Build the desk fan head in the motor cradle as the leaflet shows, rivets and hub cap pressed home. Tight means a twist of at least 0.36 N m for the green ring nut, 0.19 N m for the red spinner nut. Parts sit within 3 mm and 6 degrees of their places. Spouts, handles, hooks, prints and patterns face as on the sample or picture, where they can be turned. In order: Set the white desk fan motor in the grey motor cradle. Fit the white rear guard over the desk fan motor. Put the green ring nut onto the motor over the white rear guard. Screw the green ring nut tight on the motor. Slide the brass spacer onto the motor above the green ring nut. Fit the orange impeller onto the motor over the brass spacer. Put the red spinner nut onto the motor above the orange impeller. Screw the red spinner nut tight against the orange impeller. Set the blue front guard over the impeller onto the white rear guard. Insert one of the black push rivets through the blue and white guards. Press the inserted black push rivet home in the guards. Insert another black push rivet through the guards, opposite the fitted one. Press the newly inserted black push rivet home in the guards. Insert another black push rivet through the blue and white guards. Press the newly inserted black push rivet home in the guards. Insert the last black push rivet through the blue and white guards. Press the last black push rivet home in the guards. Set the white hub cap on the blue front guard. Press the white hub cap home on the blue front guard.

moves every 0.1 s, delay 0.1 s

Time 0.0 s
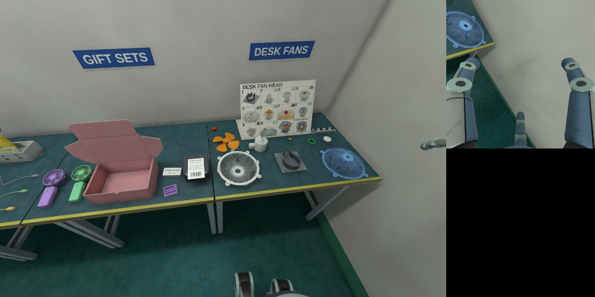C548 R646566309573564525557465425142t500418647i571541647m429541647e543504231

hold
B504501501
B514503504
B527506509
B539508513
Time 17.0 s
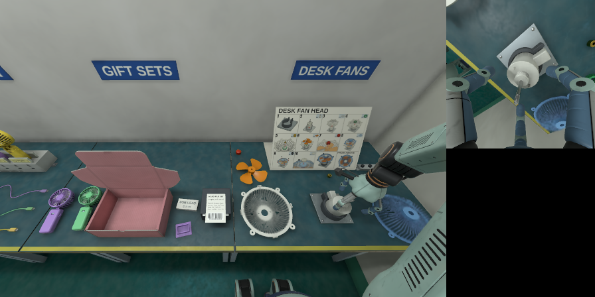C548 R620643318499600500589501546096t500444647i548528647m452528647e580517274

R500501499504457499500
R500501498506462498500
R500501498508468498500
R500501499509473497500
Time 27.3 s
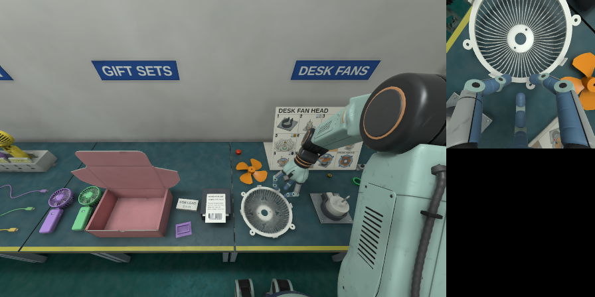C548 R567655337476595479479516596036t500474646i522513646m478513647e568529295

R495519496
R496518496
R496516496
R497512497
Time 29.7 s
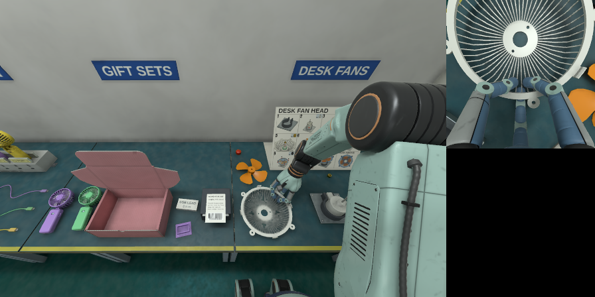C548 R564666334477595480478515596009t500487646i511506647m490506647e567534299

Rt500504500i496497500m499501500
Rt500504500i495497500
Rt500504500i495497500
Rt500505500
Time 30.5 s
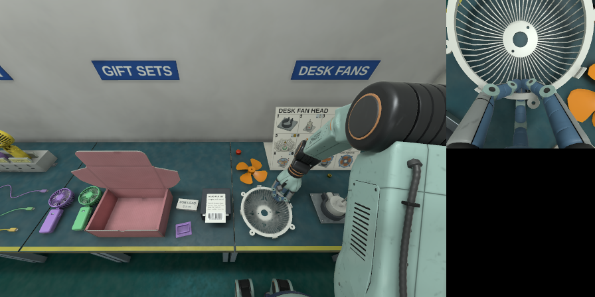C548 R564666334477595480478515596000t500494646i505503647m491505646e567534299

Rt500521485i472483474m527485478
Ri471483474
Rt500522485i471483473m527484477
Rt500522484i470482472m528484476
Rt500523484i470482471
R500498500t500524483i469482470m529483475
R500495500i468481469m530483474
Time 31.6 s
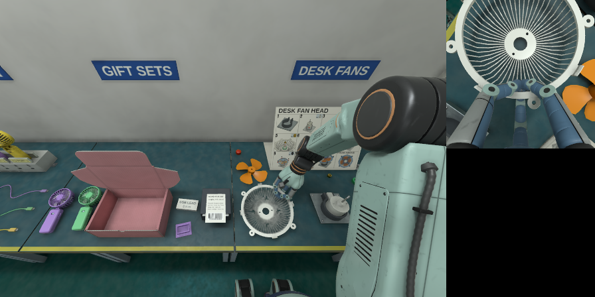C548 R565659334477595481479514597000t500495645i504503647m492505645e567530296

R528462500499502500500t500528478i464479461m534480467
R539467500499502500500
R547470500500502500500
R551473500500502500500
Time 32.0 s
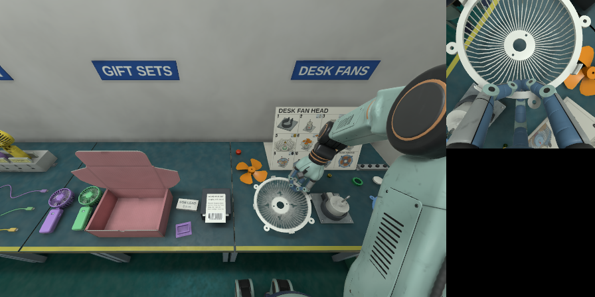C548 R579643334476595481481514597000t500495645i504503647m492504645e570523288

R554474500499502500500
R555475500499502500500
R555476500499502500500
R555476499500502500500
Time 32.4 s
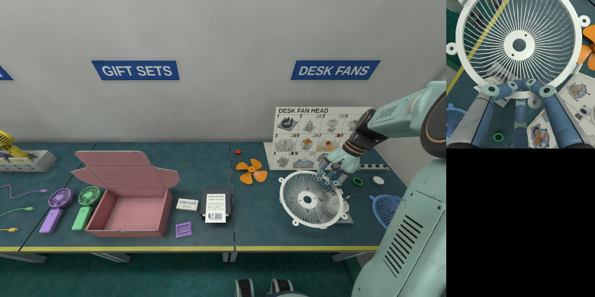C548 R603632334476595482485514598000t500495645i504503647m492504645e578523284

R554476499500502500500
R554476500500502500500
R549483500499502500500
R541492500499502500500
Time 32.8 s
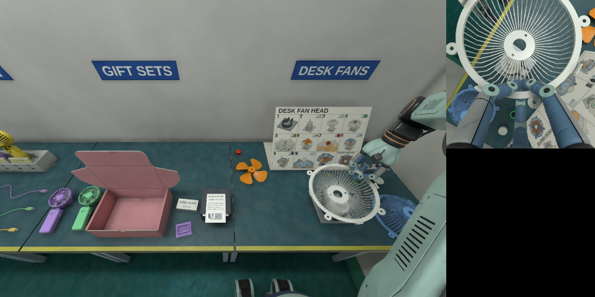C548 R626621334475595483488514598000t500495645i504503647m492504645e588526284

R529502500500502500500
R519509500
R510512500500501500500
R504511500
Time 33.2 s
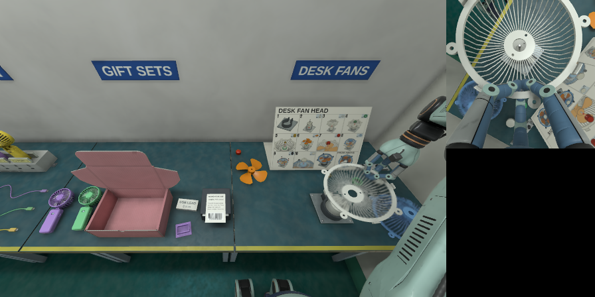C548 R638623334474595484490514598000t500495645i504503647m492504645e596532286

R500506500
R499502500
hold
hold
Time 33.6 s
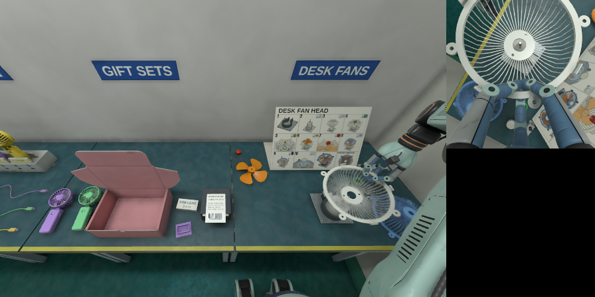C548 R638625334474595484491514599000t500495645i504503647m492504645e597533286

hold
R500500500
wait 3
R500502501498500503500
R501505501496500506500
R502510501493501509500
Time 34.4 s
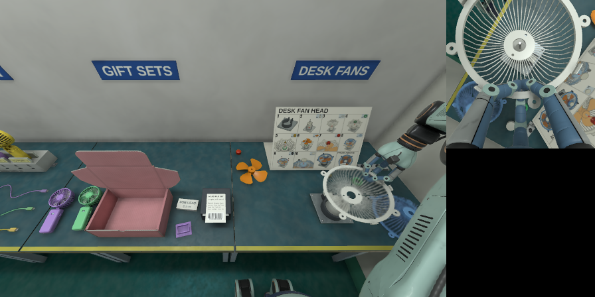C548 R638626334472594482490516598000t500495645i504503647m492504645e598534287

R502513501492501511500
R501517502494501510500
R500520501496500506500
R500521500498500503500
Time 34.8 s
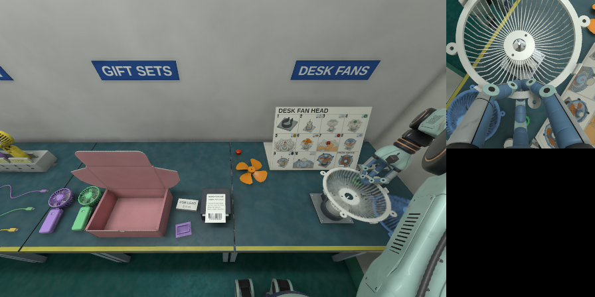C548 R638633334459587474489524597000t500495645i504503647m492504645e605546292

R500521500
R500517500
R500511500
R500505500
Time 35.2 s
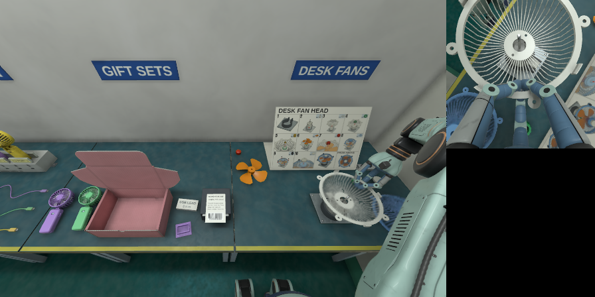C548 R638641334458587473488524596000t500495645i504503647m492504645e608551295

hold
hold
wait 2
R500501499
R500504499
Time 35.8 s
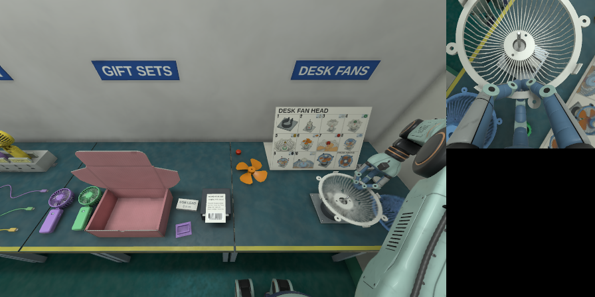C548 R639642334458587473488524596000t500495645i504503647m492504645e608552295

R500507499
R499509500
R499509500
R500508500
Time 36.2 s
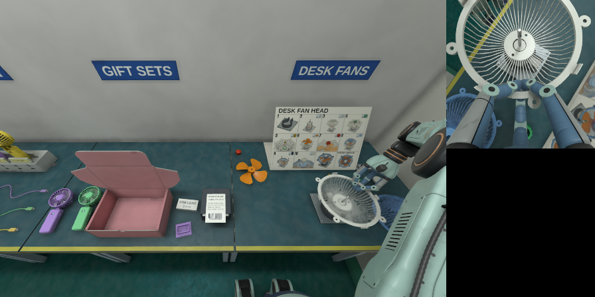C548 R638644334458587473488524596000t500495645i504503647m492504645e608553295

R500506500
R500504500
R500502500
hold
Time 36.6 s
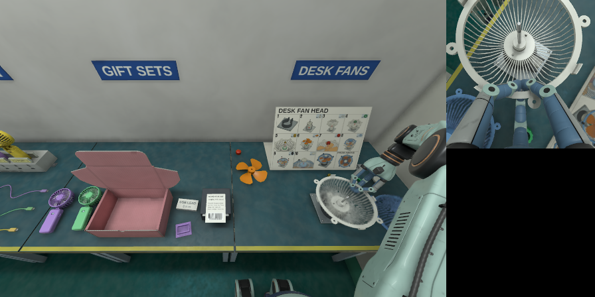C548 R638647334458587473488524596000t500495645i504503647m492504645e609554296

hold
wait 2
Rt500515490i479488483m520489486
Rt500501500i499500500m501500500
Rt500498500i502501500m498501500
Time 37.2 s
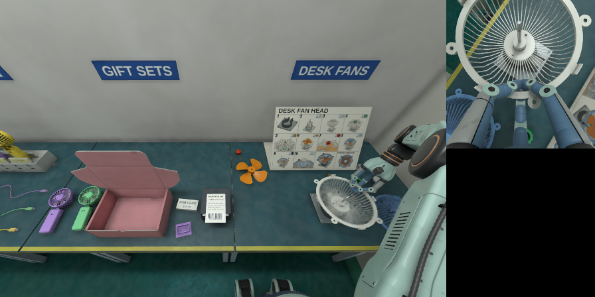C548 R638648334458587473488524596000t500494646i505503647m492505645e609554296

Rt500496500i503502500m497502500
Rt500490500i510506499m492505500
Rt500484500i514508499m485509500
Rm488507501
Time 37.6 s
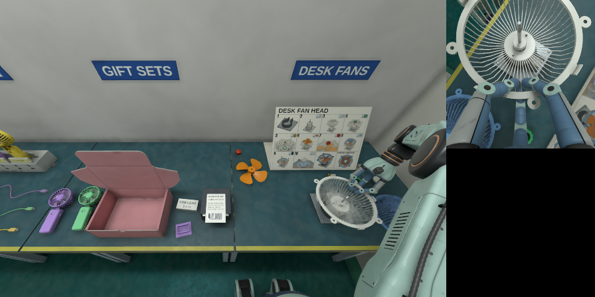C548 R638648334458587473488524596013t500486646i511507647m486508645e609555296

Rt500493500m496502501
hold
hold
hold
hold
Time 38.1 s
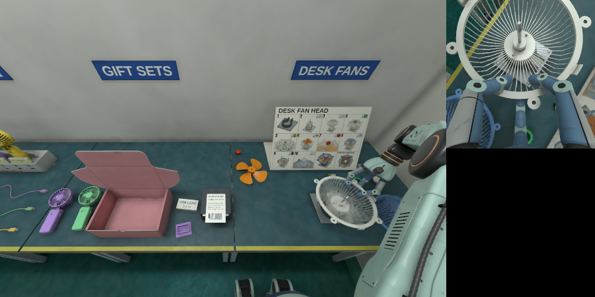C548 R638648334458587473488524596032t500476646i521512646m479512646e609555296

R501498501t500487500i511506500m489506500
R503495502m489507500
R505490503
R507486504
R510483506501499499500m498501500
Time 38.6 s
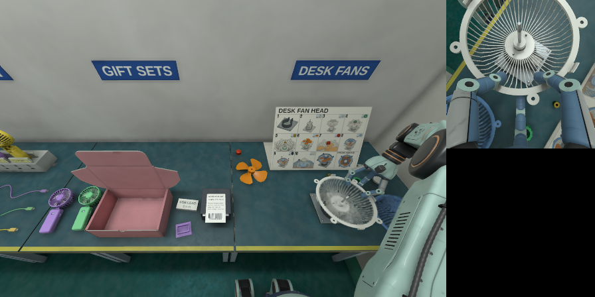C548 R640645335458587473488524596055t500464646i530517646m470518646e609555296

R512484508502496499500
R513489510505492500500
R514496511508488500500
R516503513511483498500
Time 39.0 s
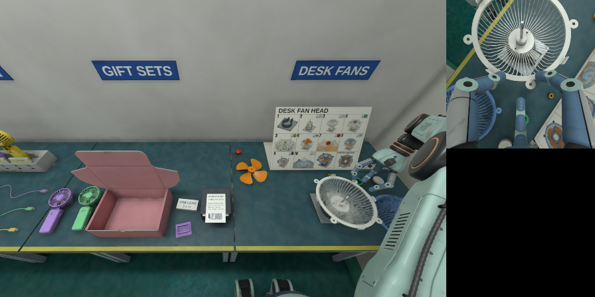C548 R645639338460588474483521596058t500463646i532518646m468519646e611557296

R517508513513479498500
R517510514514477498500
R517511514514476497500
R517512514513476496500
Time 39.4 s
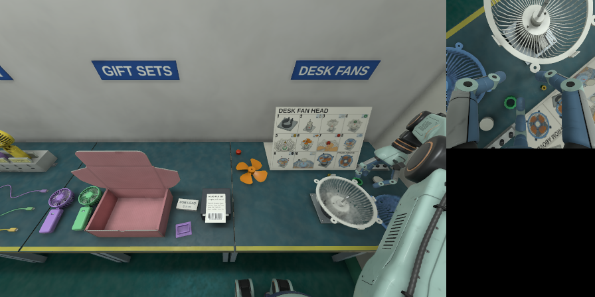C548 R652641344469593480455504589058t500463646i532518646m468519646e612560297

R517512515512476495500
R517512515511475495500
R517512514510475494500
R516513512509475494500
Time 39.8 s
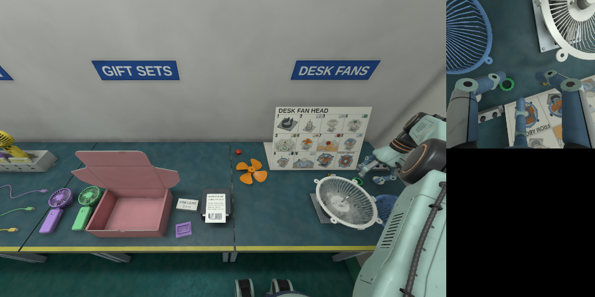C548 R660647351482598488424494565058t500463646i532518646m468519646e613563298

R514514511509475494500
R510517509508476493500
R507519506506479493500
R503519503505483494500
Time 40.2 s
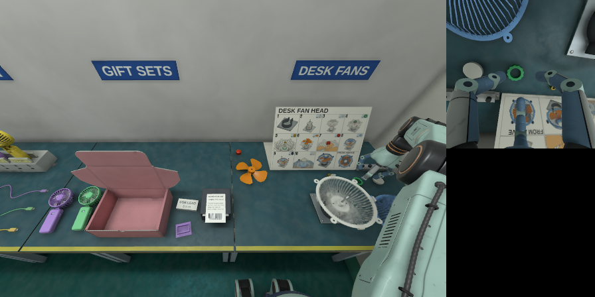C548 R666653356494600496405495532058t500463646i532518646m468519646e612564299

R501518501503488496500
R500512500501493498500
R500508500
hold
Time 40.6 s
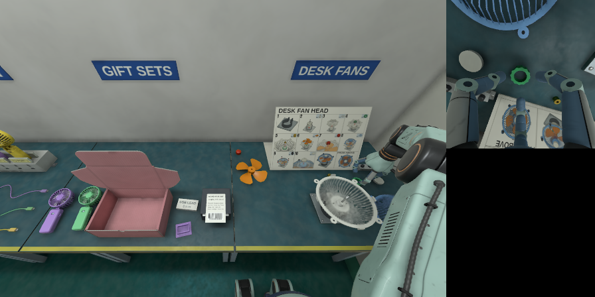C548 R668661357500600500401500513058t500463646i532518646m468519646e612564299

hold
R500500500
hold
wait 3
R500505500
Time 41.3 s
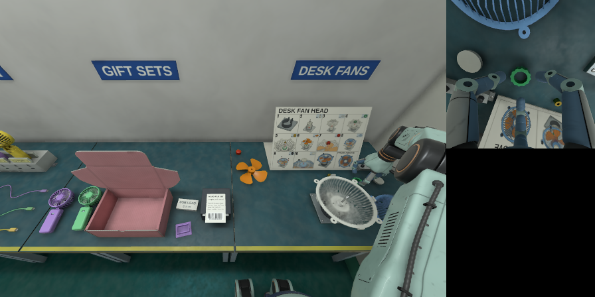C548 R668662357501600500401501512058t500463646i532518646m468519646e612564299

R500511500
R499515501501500500500
R499516501
R500513500
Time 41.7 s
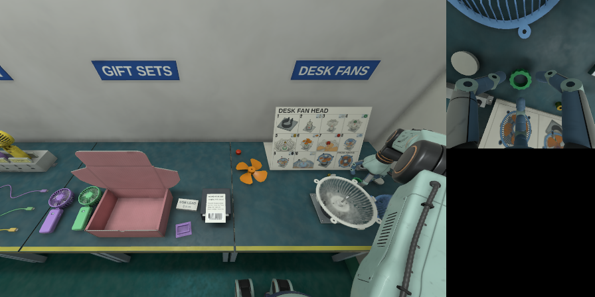C548 R668666357501600501401500513058t500463646i532518646m468519646e612566300

R500509500
R500504500
hold
hold
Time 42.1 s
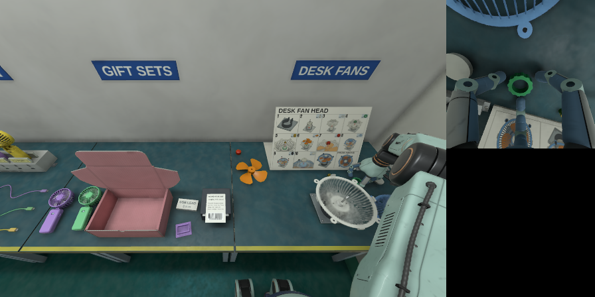C548 R667670357501600501401500513058t500463646i532518646m468519646e613568301

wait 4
Rt500504500i496498500m504498500
hold
Rt500504500i496498500m504498500
Rt500504500i496498500m504497500
Rt500504500i496498500m504497500
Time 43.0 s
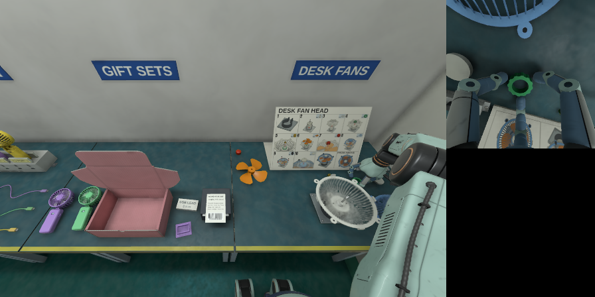C548 R667670357501600501401500513050t500467646i528516646m471517646e613568301

Rt500504500i496498500m504498500
Rt500504500i496498500m504498500
Rt500501500i499499500m504498500
Rt500506498i492495497m508495497
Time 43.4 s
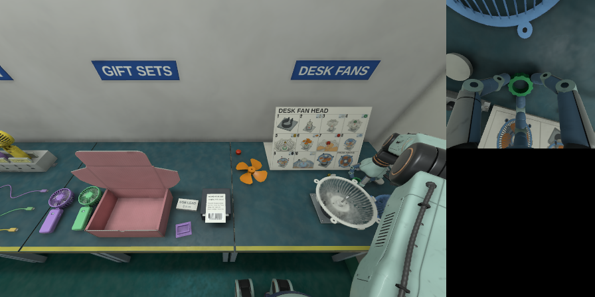C548 R667670357501600501401500513041t500471646i525515647m475514647e613568301

Rt500518492i476486487m523486487
Rt500530485i464479475m535479475
Rt500532482i462478472m537479472
Rm536480474
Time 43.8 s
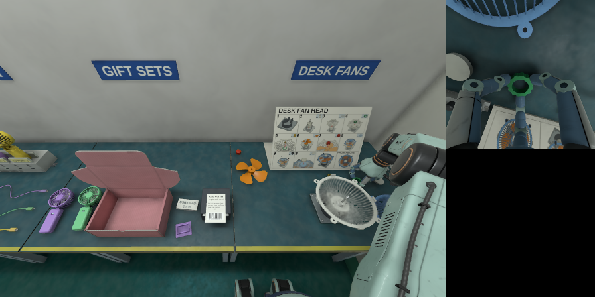C548 R667670357501600501401500513037t500473646i523513645m478512645e613568301

Rt500531483
Rm536479474
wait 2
R500496500500499500500
R499491499
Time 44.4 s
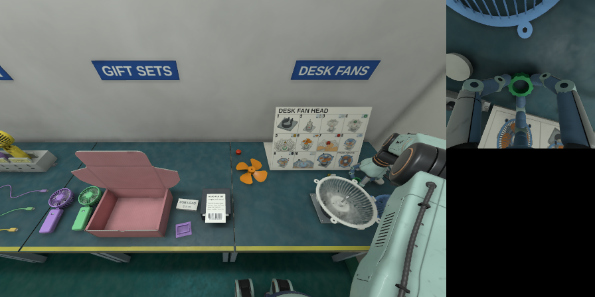C548 R667670357501600501401500512037t500474645i523514645m478513645e613568301

R498481496500497500500
R497471492500494500500
R494459488500490500500
R491452484500487500500
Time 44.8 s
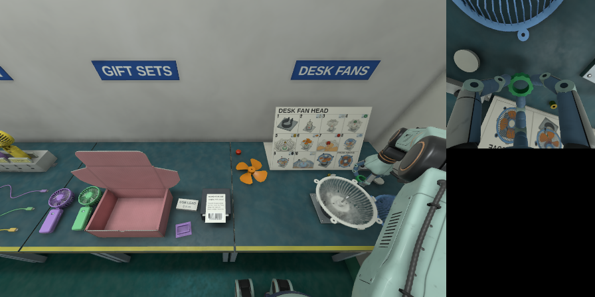C548 R666660354501600501400501505037t500474645i523514645m478513645e611562299

R485452480499486500500
R477458477499485500500
R468467474499484501500
R460475472499484501500
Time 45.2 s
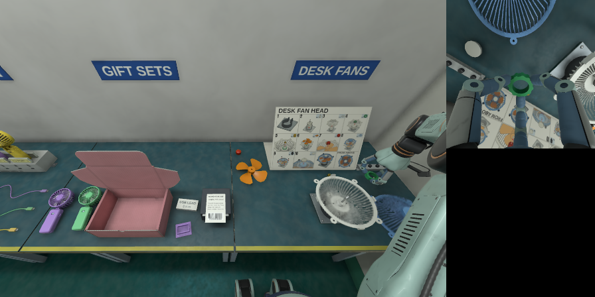C548 R658640346501600501401502483037t500474645i523514645m478513645e603542291

R453482470500484501500
R449486469500485501500
R449488469499485501500
R453491472499486500500i464476473
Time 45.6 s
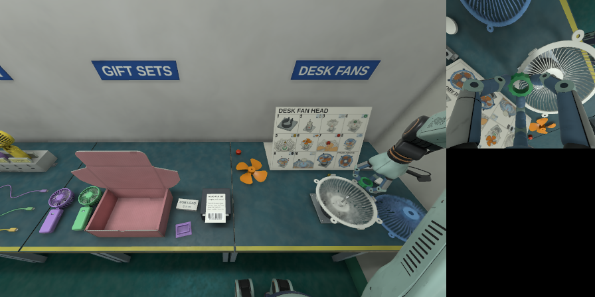C548 R638632332501600502408501461036t500474645i523514645m478513645e588524280

R460498476499488500500
R469506481499490501500
R482516489499494501500
R491523495
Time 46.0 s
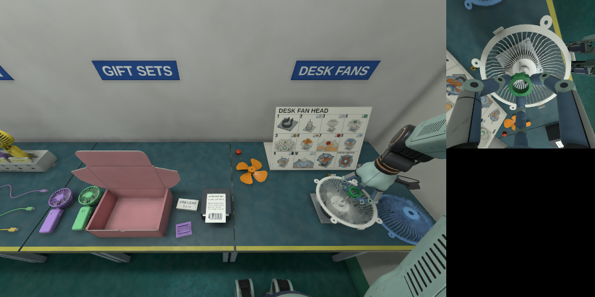C548 R622633323501600501416501445037t500473645i523513645m478513645e577515272

R497525499500499501500
R499522500
R500517500
R500510500
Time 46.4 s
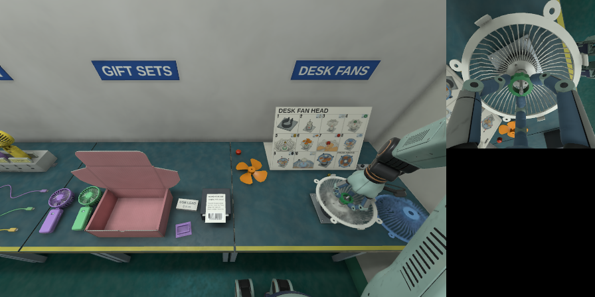C548 R620643322500600501417501444036t500473645i523513645m478513645e579517275

R500505500
hold
hold
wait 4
R500502500
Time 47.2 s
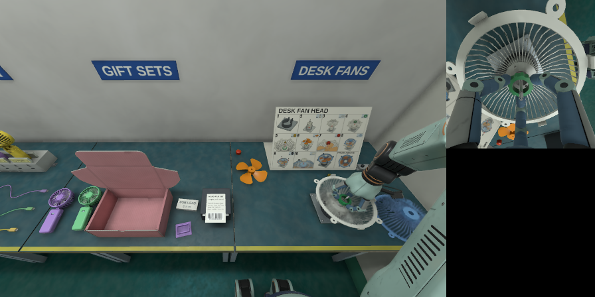C548 R620645322500600501417501444036t500473645i523513645m478513645e580519277

R500505499
R499508499
R500509499
R500507500
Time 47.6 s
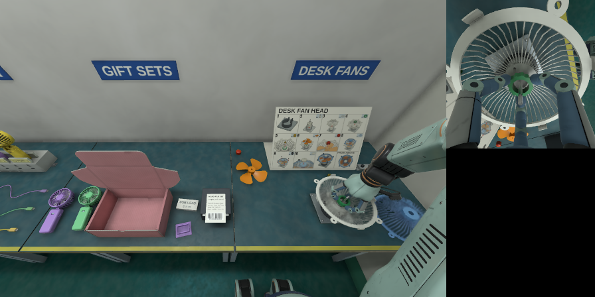C548 R620647322500600501417501444036t500473645i523513645m478513645e581519277

R500505500
hold
hold
hold
R500501500500522500500
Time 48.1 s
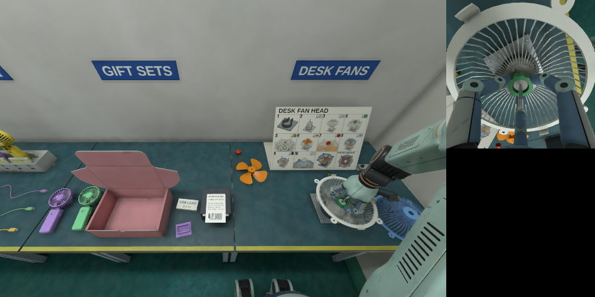C548 R620649322500600501417501444037t500473645i523513645m478513645e582520279

R500501500500543500500
R500501500500551500500i463478472m535478475
R500501500500552500500
R500500500500552501500
